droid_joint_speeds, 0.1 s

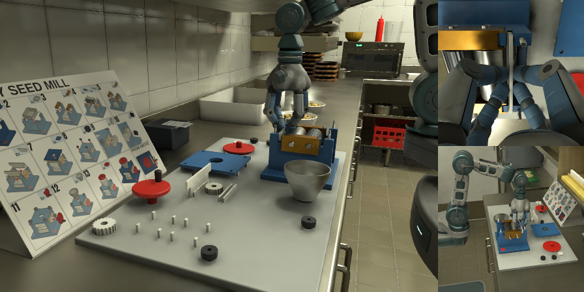R joints 62 -60 5 113 0 63 44, 467 -159 982, 0 0 -100, 69 -72 0, 14, tips 0 -16 156, 17 0 157, 0 17 157, -15 0 156. Torso joints 573. Base. Camera 308 717 1199, 35 -89 -30, -93 -37 1

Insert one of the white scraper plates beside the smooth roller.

[-0.01, 0.02, -0.04, -0.05, 0.00, 0.09, 0.00, 0.89, 0.000, -0.013, 0.003, 0.000, 0.000, 0.000, 0.000, 0.000, 0.000, -0.014, 0.000, 0.008, 0.000, 0.000, 0.000, 0.00]
